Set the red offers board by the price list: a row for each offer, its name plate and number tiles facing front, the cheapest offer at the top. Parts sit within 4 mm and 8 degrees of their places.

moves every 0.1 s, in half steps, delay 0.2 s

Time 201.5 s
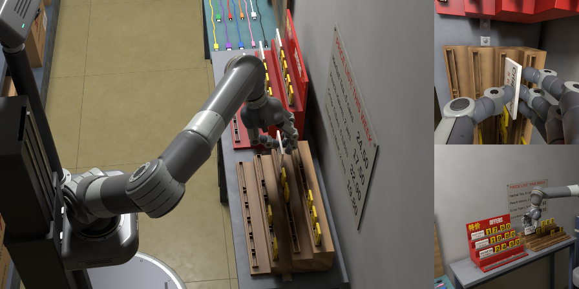C547 R533824555531595503595469509001t500499670i530531678m500523680r470531678e463767467

R472468580e512474560
R470488586e518480563
R468500588e519488562
R468508588e521492563
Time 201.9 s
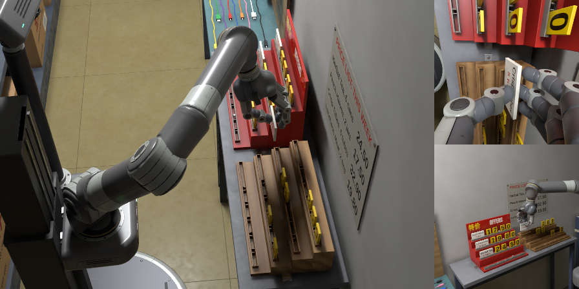C547 R527816571531595503595469509001t500499670i530531678m500523680r470531678e465762480

R468512588e521494563
R468512588502500499500e522496565
R467514586e520500566
R467514586e519502567
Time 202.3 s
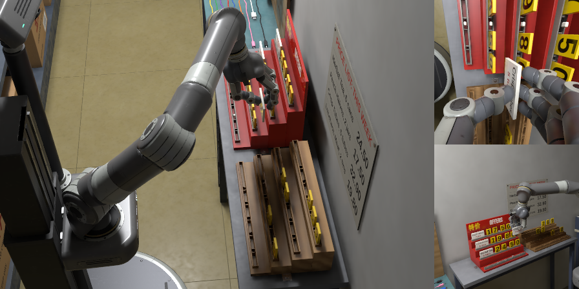C547 R520818591531595502595469509001t500499670i530531678m500523680r470531678e470760495

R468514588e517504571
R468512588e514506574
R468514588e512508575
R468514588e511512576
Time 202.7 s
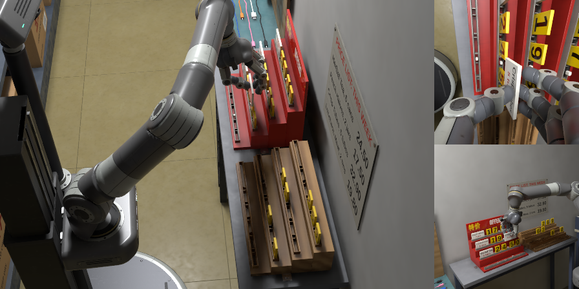C547 R513822611531595502595469509001t500499670i530531678m500523680r470531678e473761512

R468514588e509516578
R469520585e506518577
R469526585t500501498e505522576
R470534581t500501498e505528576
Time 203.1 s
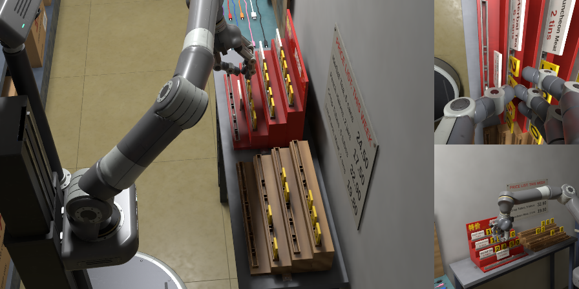C547 R505826632531595502595469509000t500500670i530531678m500520680r470531678e475764530

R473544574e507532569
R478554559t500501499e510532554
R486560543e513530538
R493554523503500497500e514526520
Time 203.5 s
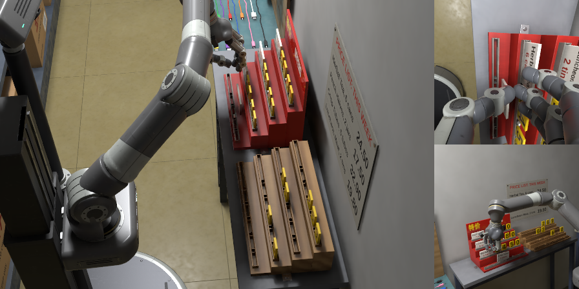C547 R499835646531595502595469509000t500500669i530531678m500520680r470531678e476771546

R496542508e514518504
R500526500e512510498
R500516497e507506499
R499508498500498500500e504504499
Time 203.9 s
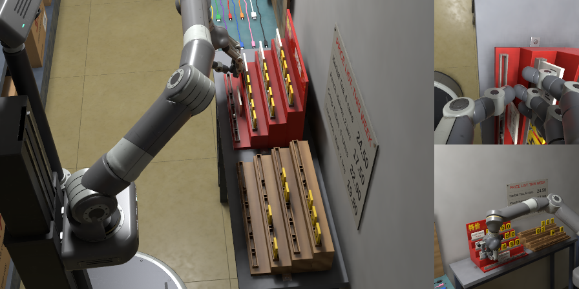C547 R499844650532595503594468508000t500500669i530531678m500520680r470531678e479775549

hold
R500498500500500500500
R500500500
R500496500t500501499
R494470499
